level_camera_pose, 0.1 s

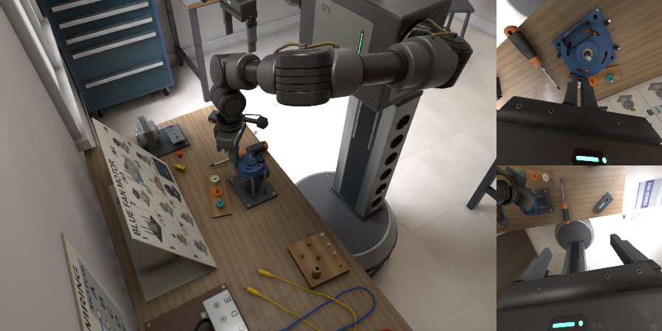R -47 519 949, 0 100 0, -53 0 85, 110. L -78 773 745, 0 100 0, -30 0 -96, 8. Base. Camera 895, -4 74 68, 100 5 0
R488630487500600500447500585110 L481693436500600500470500404008 B500500500

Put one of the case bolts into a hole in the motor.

L481693436500600500470500404013
